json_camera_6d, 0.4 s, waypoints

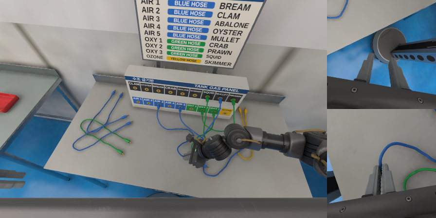R 109 231 719, -45 42 79, 33 -74 59, 5. L -491 241 508, 54 41 74, 60 44 -68, 30. Base. Head 0 54. Camera 790, 0 -58 -81
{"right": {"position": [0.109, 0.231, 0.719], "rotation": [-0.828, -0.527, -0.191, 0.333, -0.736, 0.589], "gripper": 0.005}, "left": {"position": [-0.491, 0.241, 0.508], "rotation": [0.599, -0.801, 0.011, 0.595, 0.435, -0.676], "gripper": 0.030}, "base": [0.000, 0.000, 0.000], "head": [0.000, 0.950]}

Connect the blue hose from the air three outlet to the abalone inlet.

{"right": {"position": [0.047, 0.265, 0.729], "rotation": [-0.915, -0.341, -0.215, 0.144, -0.775, 0.616], "gripper": 0.000}, "left": {"position": [-0.491, 0.242, 0.508], "rotation": [0.598, -0.801, 0.011, 0.595, 0.435, -0.676], "gripper": 0.030}, "base": [0.000, 0.000, 0.000], "head": [-0.002, 0.952]}
